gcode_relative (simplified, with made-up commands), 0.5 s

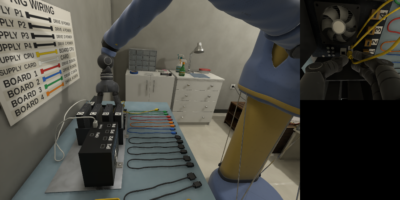R 17 -1044 868, 29 8 -96, -4 100 7, 7, tips 0 -16 177, 15 14 178, -15 14 178. Base. Camera 623 -898 1231, -91 9 -41, 6 100 7

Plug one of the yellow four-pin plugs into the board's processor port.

G91 G1 X1.6 Y3.3 Z0.5 A-1.9 B1.6 C10.9 S7.6
